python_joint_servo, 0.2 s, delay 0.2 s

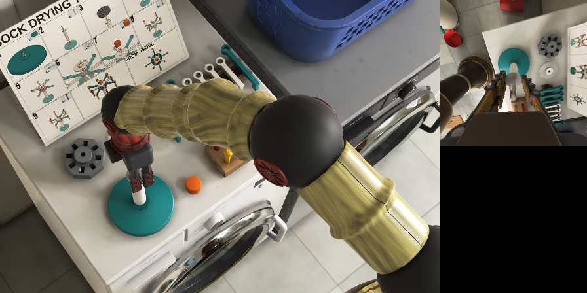R joints 0 31 26 83 0 40 -66, 658 0 200, 0 0 -100, 91 -41 0, 37. Torso joints 410. Base. Camera 253 343 1496, 22 -35 -91, -78 -62 5
arm.servo_j([0.002, 0.532, 0.462, 1.448, 0.003, 0.696, -1.147])
arm.gripper.move(0.037)
torso.move(0.410)
base.move(0.000, 0.000, 0.000)

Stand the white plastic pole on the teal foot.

arm.servo_j([0.001, 0.545, 0.466, 1.442, 0.002, 0.685, -1.147])
arm.gripper.move(0.028)
